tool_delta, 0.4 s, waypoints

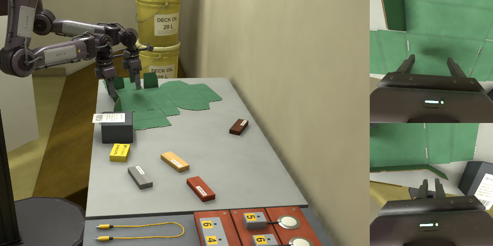R -267 675 1687, 15 99 6, 39 0 -92, 18. L -196 712 1904, 10 99 3, 37 -1 -93, 85. Base. Camera 776, 1 43 90, 100 -3 0

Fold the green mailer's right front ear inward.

R474506560500502503482 L494499551502498501515 B500500500
